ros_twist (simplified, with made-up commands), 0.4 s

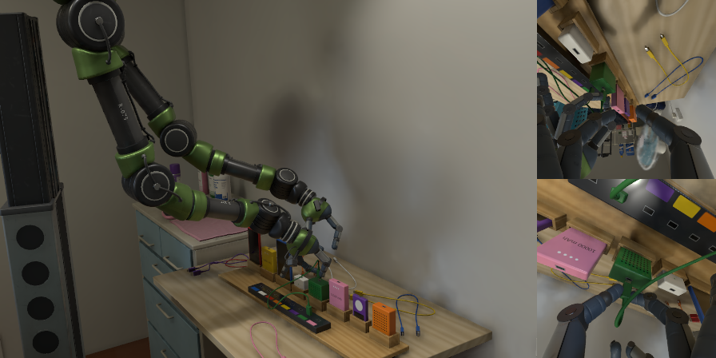R 611 -91 117, 42 19 -89, -74 65 -21, 51, tips 0 -12 143, 12 104 128, -12 9 141. L 662 -29 169, 7 -63 -78, 99 -4 12, 66, tips 0 21 145, 12 -103 128, -12 -22 146. Base. Camera 161 -1550 748, 21 95 -23, 97 -23 -5

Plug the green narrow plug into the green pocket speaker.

right_twist: {linear: {x: 0.000, y: 0.000, z: -0.013}, angular: {x: 0.01, y: 0.00, z: 0.00}}
right_gripper: {position: 0.036}
right_thumb: {thumb_x: 0.000, thumb_y: 0.000, thumb_z: 0.000}
right_index: {index_x: 0.000, index_y: 0.000, index_z: 0.000}
right_middle: {middle_x: 0.000, middle_y: 0.000, middle_z: 0.000}
left_twist: {linear: {x: 0.000, y: 0.000, z: 0.000}, angular: {x: 0.00, y: 0.00, z: 0.00}}
left_gripper: {position: 0.067}
left_thumb: {thumb_x: 0.000, thumb_y: 0.000, thumb_z: 0.000}
left_index: {index_x: 0.000, index_y: 0.000, index_z: 0.000}
left_middle: {middle_x: 0.000, middle_y: 0.000, middle_z: 0.000}
cmd_vel: {linear: {x: 0.000, y: 0.000}, angular: {z: 0.000}}
